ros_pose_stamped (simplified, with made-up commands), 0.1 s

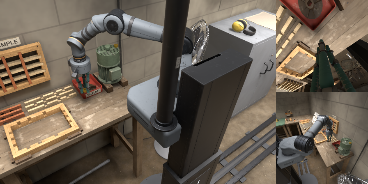R 547 201 115, 1 1 -100, -3 -100 -1, 24. Base. Camera -424 538 915, 63 -45 -64, -58 -81 1
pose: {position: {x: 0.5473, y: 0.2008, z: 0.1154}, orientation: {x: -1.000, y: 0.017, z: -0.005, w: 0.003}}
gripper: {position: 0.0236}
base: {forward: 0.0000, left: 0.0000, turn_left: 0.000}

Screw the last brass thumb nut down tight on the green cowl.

pose: {position: {x: 0.5663, y: 0.1756, z: 0.1564}, orientation: {x: -0.993, y: -0.118, z: -0.002, w: -0.002}}
gripper: {position: 0.0188}
